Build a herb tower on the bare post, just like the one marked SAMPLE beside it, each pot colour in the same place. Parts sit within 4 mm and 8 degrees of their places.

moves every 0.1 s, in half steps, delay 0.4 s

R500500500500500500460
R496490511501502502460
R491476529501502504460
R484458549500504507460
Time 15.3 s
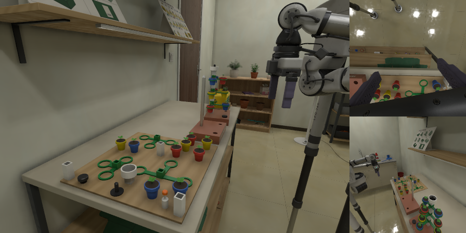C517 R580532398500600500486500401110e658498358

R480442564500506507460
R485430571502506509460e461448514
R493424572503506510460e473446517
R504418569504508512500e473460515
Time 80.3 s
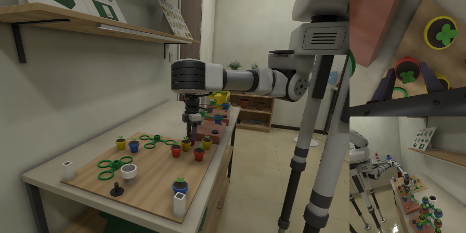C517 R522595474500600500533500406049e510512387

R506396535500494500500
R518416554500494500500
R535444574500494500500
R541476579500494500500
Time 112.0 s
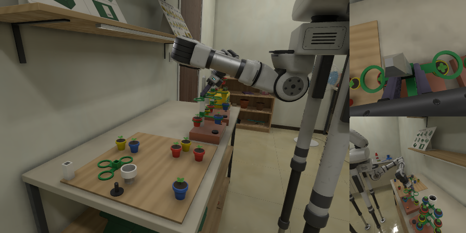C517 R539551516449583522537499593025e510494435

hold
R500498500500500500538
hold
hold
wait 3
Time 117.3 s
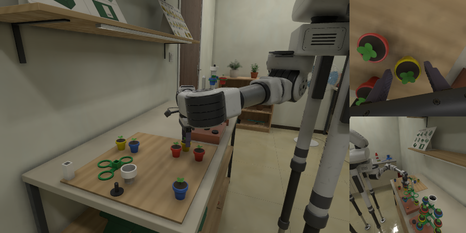C517 R515595459501600500483500598056e520529368

R506430508500496500500
R516410518500496500500
R528398531500496500500
R536398543500494500500
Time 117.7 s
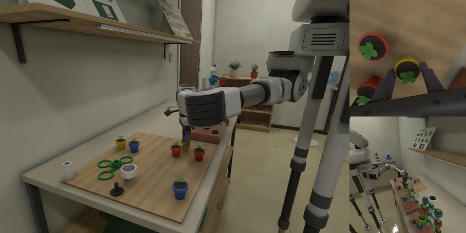C517 R515591459501600500482500598049e520527368

R542404551499494498500e470454554
R545408554499494498500
R548412559500494500500
R552418561500494500500
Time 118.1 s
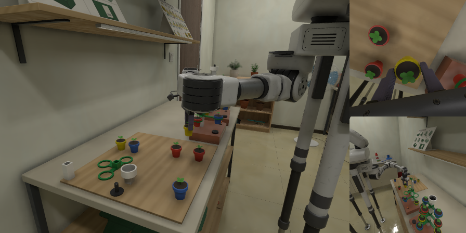C517 R519575463500600500479500598049e518520371

R557424567502494499500
R561434572502492499500
R565450578500490500500
R570466585500488500500e492458610
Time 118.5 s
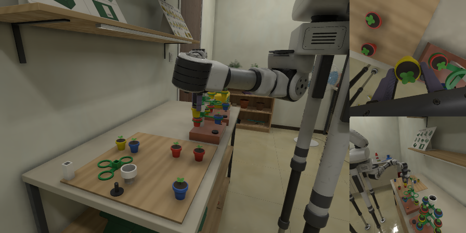C517 R529556474500600500475500597049e512509384

R574482587499488498500e498466616
R574492587502488499500e506474615
R564504577502490499500
R550516560502492499500
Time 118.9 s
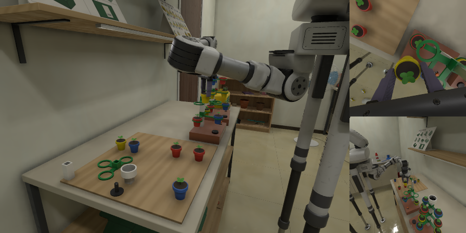C517 R541544489500600500469500595049e509497402

R533520538500494500500
R515512517
hold
hold
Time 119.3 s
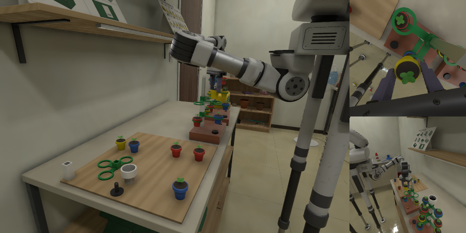C517 R555543505501600500462500592049e510491425

hold
hold
R497516500
R497532500500500497500
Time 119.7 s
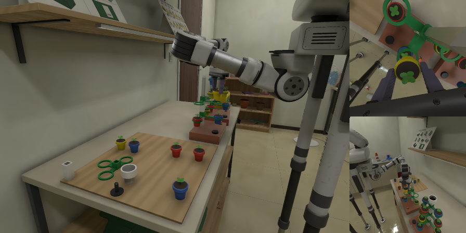C517 R558545509501600500460500592049e511490432

R497542500
R500540500
R500538500
R500532500
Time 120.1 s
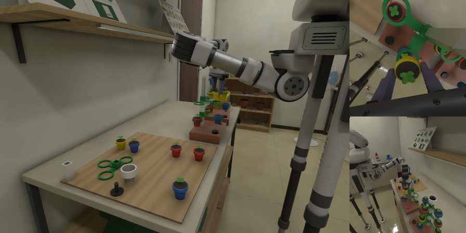C517 R558547509501600500460500592049e510491432

R500520500
hold
hold
hold
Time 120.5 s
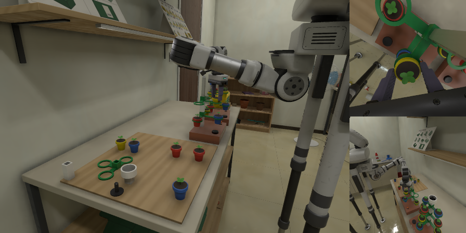C517 R558556509502600500460501592049e509496432

R500500500500500500513
hold
hold
hold
R500496500
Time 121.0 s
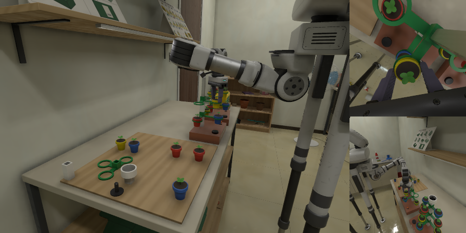C517 R558557509502600500460500592049e509496432

R500472500500498500500
R498448497
R490438480e501480472
R482448456e498490450
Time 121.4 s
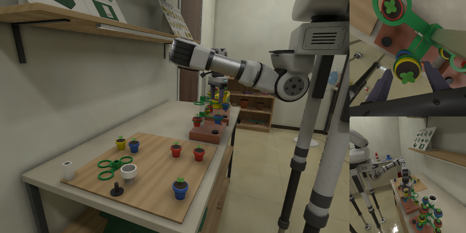C517 R558557509502600500460500592062e509496432

R467474428500502500500e494500415
R455502409e493518393
R443524406500504500500
R435536412
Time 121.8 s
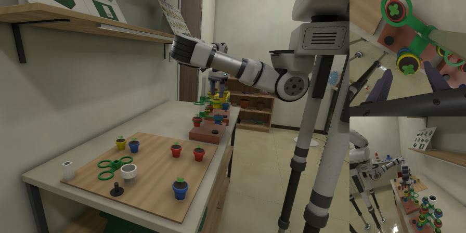C517 R557548507502600500459500591062e510492429

R426544420498502501500
R423550425498502501500
R423556430e519552409
R424558431498502501500
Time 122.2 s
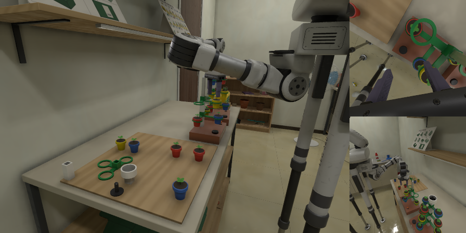C517 R549547491501600501461500592062e508495409

R427560432
R429562431
R432564428500502500500
R432564428
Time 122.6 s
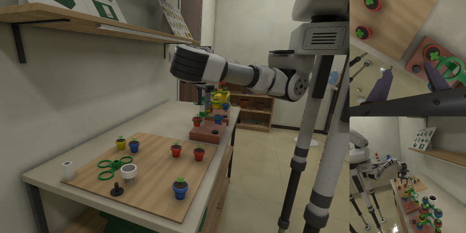C517 R533557476501600501462500593062e511505387

R435564429500502503500
R439562431
R449554441
R462540456
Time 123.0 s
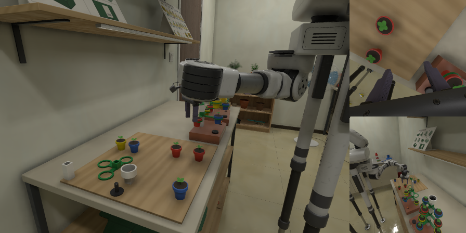C517 R519569462501600500463500593062e518514371

R479522475e514518485
R491508492
hold
hold
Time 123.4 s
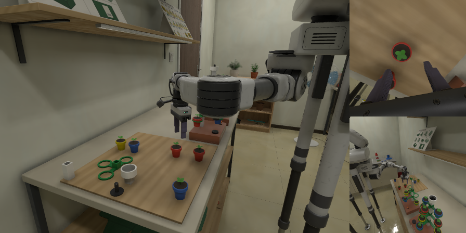C517 R507582448501600500464500593062e526520359

R501520502
R501540502
R500552500
R500546500
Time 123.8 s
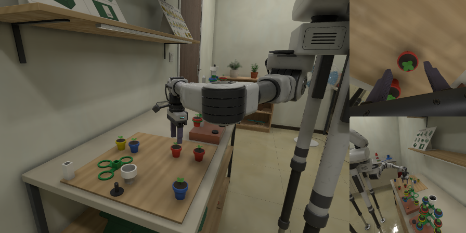C517 R504585445500600500464500593062e528523357

R500528500
R500510500
hold
hold
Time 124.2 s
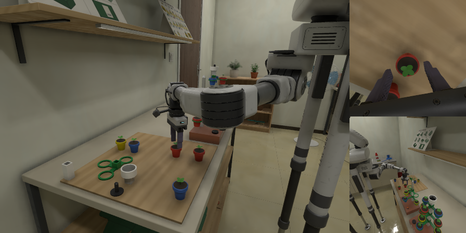C517 R504591445500600500464500593062e528525358

R500500500500502500485
hold
R500500500500500500500
hold
hold
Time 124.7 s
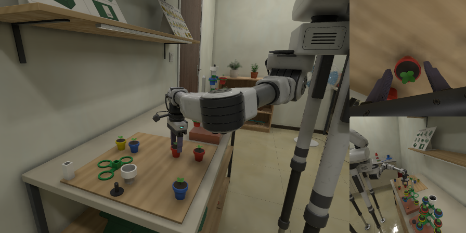C517 R504595445500600500464500593062e528527358

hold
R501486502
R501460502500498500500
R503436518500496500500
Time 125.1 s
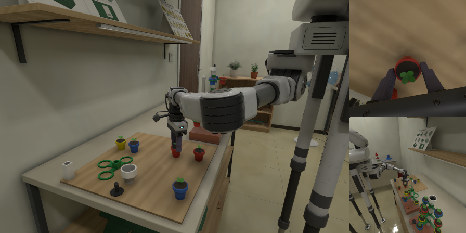C517 R504595445500600500464500593049e528527358

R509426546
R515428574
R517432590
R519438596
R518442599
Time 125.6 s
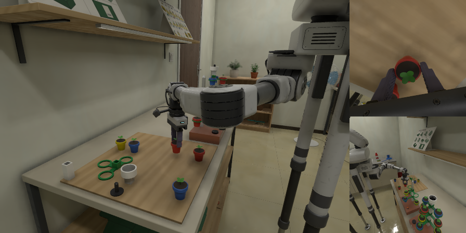C517 R504588446500600500463500593049e527524358

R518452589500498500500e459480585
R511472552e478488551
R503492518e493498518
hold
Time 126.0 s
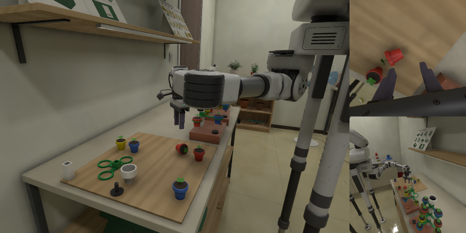C517 R508572465500600500463500593047e514515377

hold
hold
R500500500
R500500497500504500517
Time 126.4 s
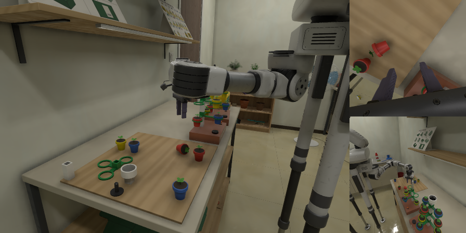C517 R510567474500600500462500592047e511513384

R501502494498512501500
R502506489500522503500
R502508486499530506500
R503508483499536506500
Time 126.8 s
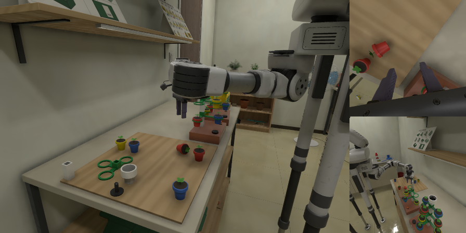C517 R510567474500600500462500593047e511513384

R503508483499538506500
R503510483500538503500
R503510483501538504500
R503510480501536504500
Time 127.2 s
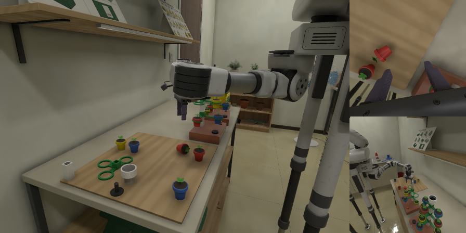C517 R510568472497600499478500598064e512514382

R503510480501536504500
R501510482501536504500
R501510482501538504500
R502512479501538504500
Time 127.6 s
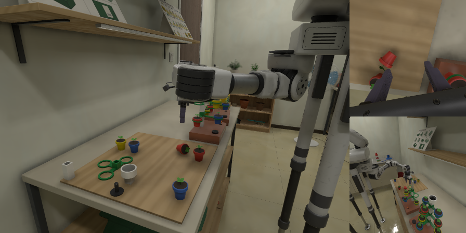C517 R510570469494600501505500600064e514514378

R502514476501538504500e519516466
R503516473502536506500e523522463
R504518472504536505500e527518460
R505520469502536503500e529514459
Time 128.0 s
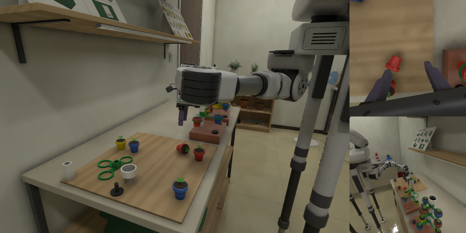C517 R511572465492600503531500595064e517516373

R503526468502538503500
R503526468502538503500
R505530466502536503500
R505530469502532503500
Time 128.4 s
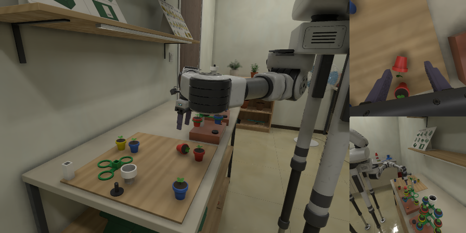C517 R512577458489599508557500582064e523520363

R502528476502526503500
R502520486501518502500
R501510494
hold
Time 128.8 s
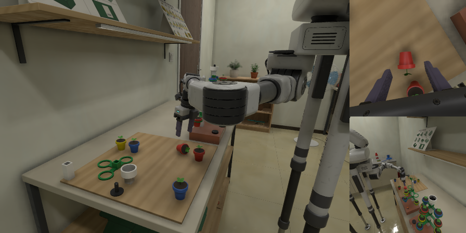C517 R512582453489599512574500567064e528523357

hold
hold
R500522500503500500500
R500544500
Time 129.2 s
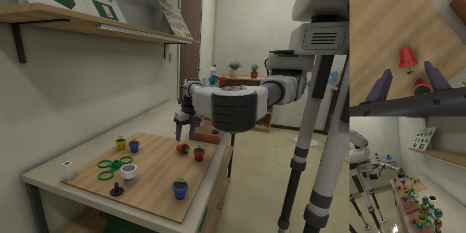C517 R513585450490599514581500559064e533525353

R502558499
R500556500501500502500
R500548500
R500534500
R500518500
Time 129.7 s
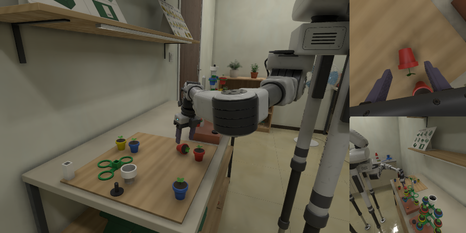C517 R513589450490598515581500559064e533527352

hold
R500500500
hold
R500500500500500500481
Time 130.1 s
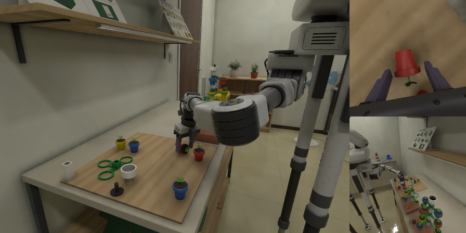C517 R513599450489598515581500559064e534532352

hold
hold
hold
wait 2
R500496500
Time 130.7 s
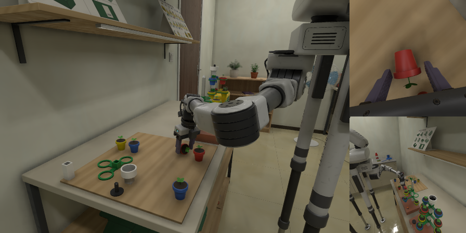C517 R513600450489598515581500559058e534533352

R500474500
R500452500499500498500
R503444500490500493500
R506448501481500484500
R508460501473500480500
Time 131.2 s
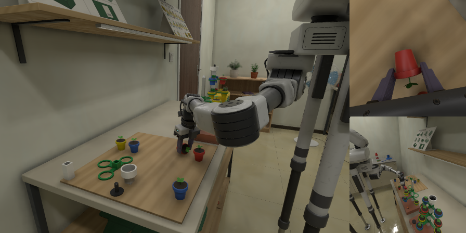C517 R513599450489598515581500559048e534533352

R510474503471500477500e447470559
R512484503469500478500
R511488504469500478500
R510490503469500478500
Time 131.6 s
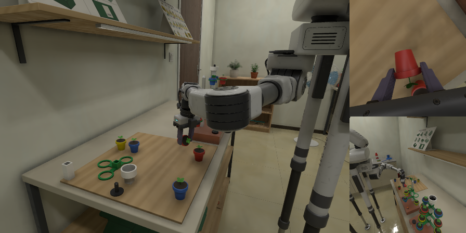C517 R514588450498600504581499559048e527523358

R510492503471500477500
R511494504471500477500e466472568
R513494508469500478500e465460578
R513494510469500478500e469454583
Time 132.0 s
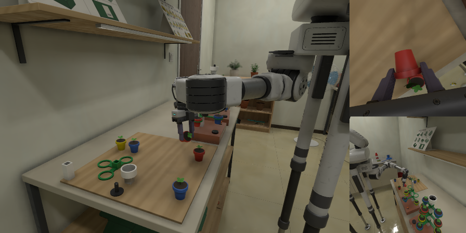C517 R516585451511598485581500559048e520520368

R512496513469502478500e473458587
R513502518471500477500e477472589
R515502521471500477500e480478594
R517508523472500479500e484488596
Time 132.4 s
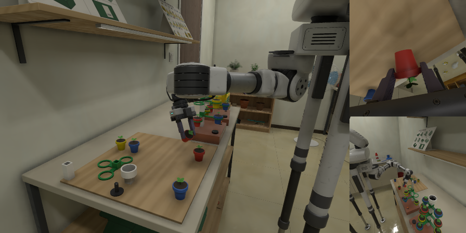C517 R518584452526590465581500559048e512514382

R516514525471500481500e489496596
R514518522475500483500e493502588
R511518519482500486500e497504570
R506512511e500498540
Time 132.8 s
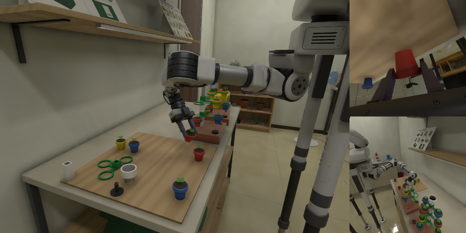C517 R521584455540575447581499559048e507508400

hold
R500500500500500500500
hold
R500502500
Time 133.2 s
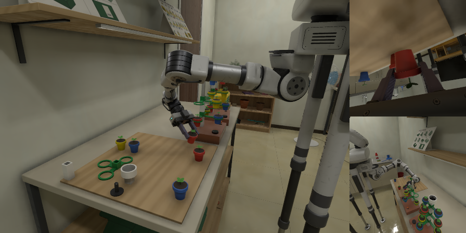C517 R524588460547560436581499559048e505507419

R499518498
R500534497
R500538497500500497500
R500528500
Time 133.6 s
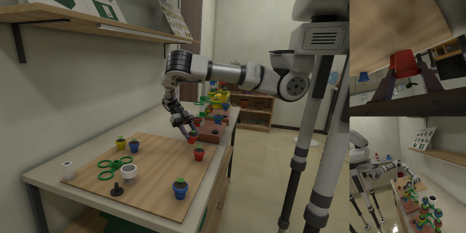C517 R524588460547560436581499559048e505507420

R500516500
hold
R500500500
hold
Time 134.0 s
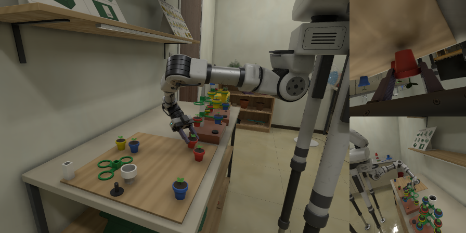C517 R524594460548560436581498559048e505512421

hold
hold
R500500500500500500514
hold
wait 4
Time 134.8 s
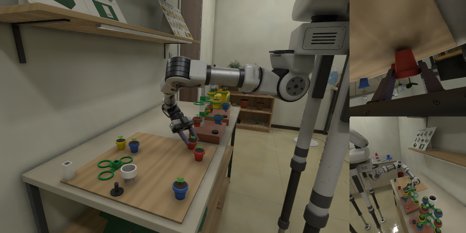C517 R524595460548560436581498559048e505512421

R493492510
R480476527498500501500
R473466537505504506500
R470466537515510514500
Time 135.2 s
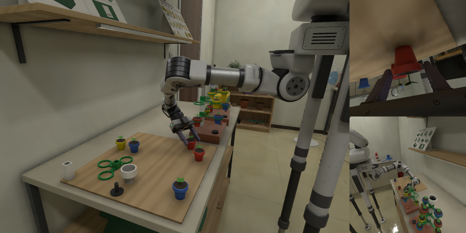C517 R524595460548560436581498559062e505512421

R474474529523516518500
R481480519529518519500
R490486513530520517500
R493488508530518517500
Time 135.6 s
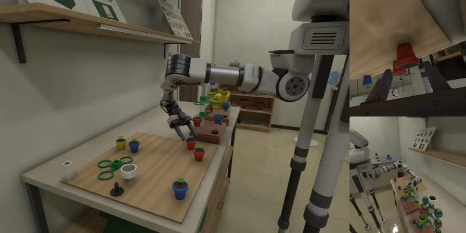C517 R520590465545563437582499558062e505510424

R495488506532518516500
R496488505532518513500
R501486502532518513500
R503488498532518513500
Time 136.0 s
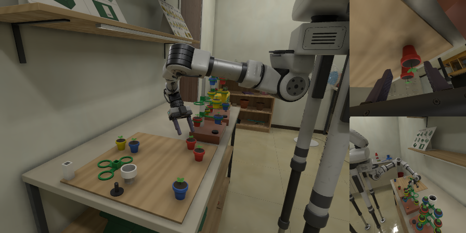C517 R516586469528579446589500546062e506502420

R507488492533520511500
R509490488534520509500e516508411
R513494483534518509500e518528400
R516502478533516508500e523532396
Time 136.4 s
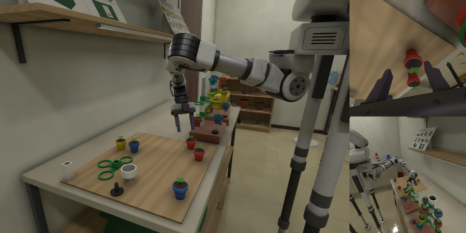C517 R516583469512593465594500533062e509494406

R518508477529516506500e527520413
R519514479525514504500
R514516485517510503500
hold
